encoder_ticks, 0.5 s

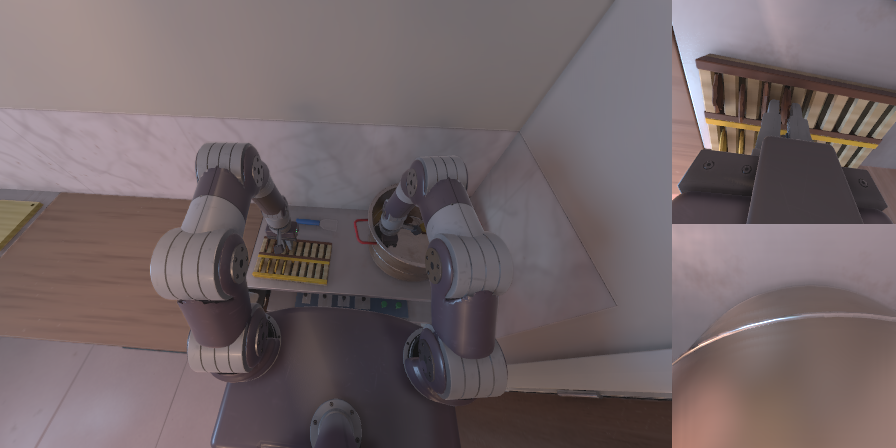R joints -8 46 30 85 0 19 -88, 453 -134 821, 0 0 -100, 99 11 0, 7. L joints 4 25 48 89 -1 17 -5, 407 215 859, 0 0 -100, -2 -100 0, 13. Torso joints 752. Base. Camera 13 6 1616, 55 5 -84, 9 -100 0
1957,2569,2393,3019,2043,2259,1047,7,2095,2337,2596,3057,2039,2246,1994,13,752,0,0,2048

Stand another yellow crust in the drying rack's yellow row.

1970,2573,2393,3015,2043,2258,1035,9,2102,2309,2591,3074,2108,2260,1917,13,752,0,0,2048
